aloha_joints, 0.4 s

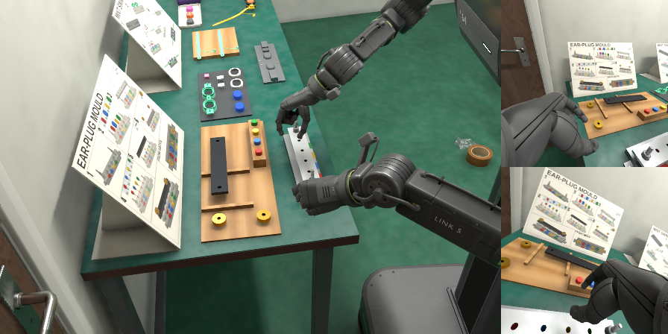R joints 9 42 -47 119 -2 -64 82, 440 -146 100, 15 25 -96, 96 -27 7, 19, tips 13 18 105, 13 62 106, 5 36 62, -9 33 56, -18 33 50. L joints -7 39 -24 124 26 -45 63, 419 111 153, 8 -65 -75, -99 -13 1, 18, tips 12 -18 104, 13 -61 106, 5 -36 62, -9 -34 55, -18 -33 50. Torso joints 852. Base. Camera 494 777 812, 4 -75 -66, -100 1 -7
[-0.115, 0.675, -0.426, 2.166, 0.452, -0.789, 1.094, 0.23, 0.012, -0.018, 0.104, 0.013, -0.061, 0.106, 0.005, -0.036, 0.062, -0.009, -0.034, 0.055, -0.018, -0.033, 0.050, 0.161, 0.731, -0.824, 2.072, -0.030, -1.124, 1.428, 0.23, 0.013, 0.018, 0.105, 0.013, 0.062, 0.106, 0.005, 0.036, 0.062, -0.009, 0.033, 0.056, -0.018, 0.033, 0.050, 0.852, 0.000, 0.000, 0.000]

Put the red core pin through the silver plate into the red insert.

[-0.115, 0.675, -0.426, 2.167, 0.452, -0.790, 1.095, 0.23, 0.012, -0.017, 0.104, 0.013, -0.061, 0.105, 0.005, -0.036, 0.063, -0.009, -0.034, 0.055, -0.018, -0.033, 0.049, 0.054, 0.645, -0.692, 2.014, -0.180, -1.093, 1.694, 0.21, 0.013, 0.018, 0.105, 0.013, 0.060, 0.106, 0.005, 0.037, 0.063, -0.009, 0.034, 0.055, -0.018, 0.033, 0.050, 0.852, 0.000, 0.000, 0.000]
